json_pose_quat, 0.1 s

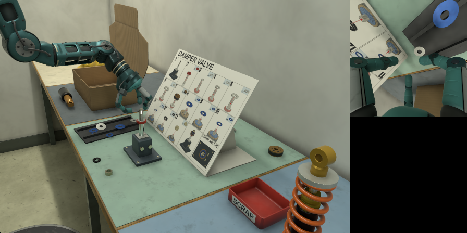R 463 -184 53, 27 -15 -95, -3 99 -16, 49, tips 0 -33 139, 29 17 139, -28 16 139. Base. Camera -282 -906 501, 73 54 -42, 61 -80 3
{"arm": {"position": [0.463, -0.184, 0.053], "rotation": [0.136, -0.025, 0.987, -0.078], "gripper": 0.049, "thumb": [0.000, -0.033, 0.139], "index": [0.029, 0.017, 0.139], "middle": [-0.028, 0.016, 0.139]}, "base": [0.000, 0.000, 0.000]}

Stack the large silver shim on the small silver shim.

{"arm": {"position": [0.454, -0.180, 0.055], "rotation": [0.088, -0.047, 0.994, -0.052], "gripper": 0.039, "thumb": [0.000, -0.028, 0.136], "index": [0.025, 0.015, 0.136], "middle": [-0.025, 0.014, 0.137]}}
